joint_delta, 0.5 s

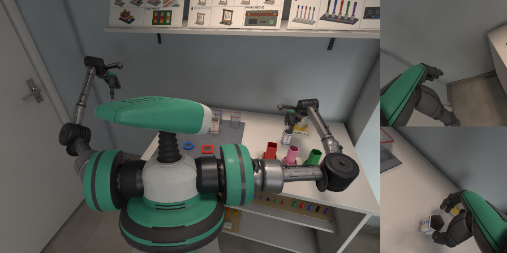R joints 107 99 -80 95 85 -62 10, 511 -568 114, 0 0 -100, 98 -20 0, 51, tips 15 14 124, 24 80 126, 6 80 125, -10 40 66, -21 39 60. L joints 106 43 -42 73 58 -98 15, 669 328 287, 0 0 -100, -100 0 0, 96, tips 15 12 123, 21 -106 124, 4 -106 125, -13 -107 122, -28 -104 102. Torso joints 114. Base. Camera -359 -80 784, 81 2 -59, -2 -100 -5

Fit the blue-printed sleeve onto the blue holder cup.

R462508464507496573507501t500500500i500500500m500500500r500500499l501500500 B500500500
